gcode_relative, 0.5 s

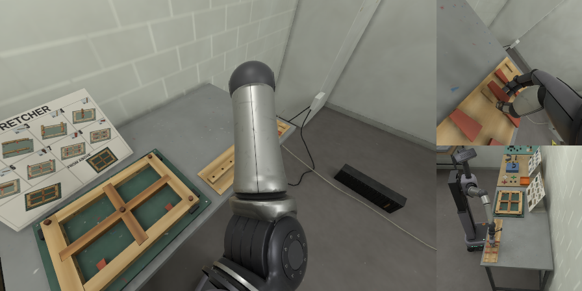R 263 -681 43, 1 0 -100, -18 -98 0, 16, tips 13 25 104, 20 53 105, 6 54 105, -8 34 49. Base. Head -56 48. Camera 94 -69 588, 37 -55 -75, -83 -56 0

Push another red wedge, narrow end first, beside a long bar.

G91 G1 X0.3 Y0.1 Z13.5 A0.0 B0.0 C0.0 S1.5
M100 (ring) 0.0 1.9 -1.4
